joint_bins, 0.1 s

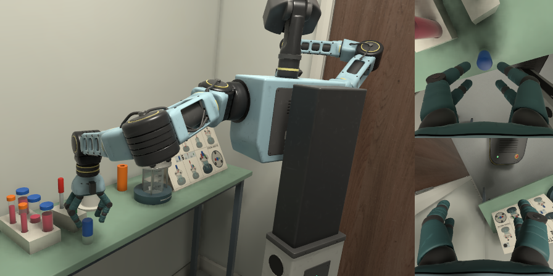R joints -2 125 24 116 -50 91 124, 366 -301 411, 0 0 -100, 0 100 0, 112, tips 19 -66 131, 19 66 131, -19 66 131, -19 -66 131. L joints 103 129 -121 117 -107 76 -93, 211 532 89, 0 0 -100, 9 -100 0, 44, tips 19 30 131, 19 -30 131, -19 -30 131, -19 30 131. Torso joints 773. Base. Camera -627 680 546, 82 -51 -24, -51 -86 8

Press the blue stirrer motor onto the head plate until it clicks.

128 128 128 128 128 128 128 255 128 128 128 128 128 128 128 128 128 128 128 128 130 128 124 126 126 126 128 100 128 128 128 128 128 128 128 128 128 128 128 128 128 128 128 128
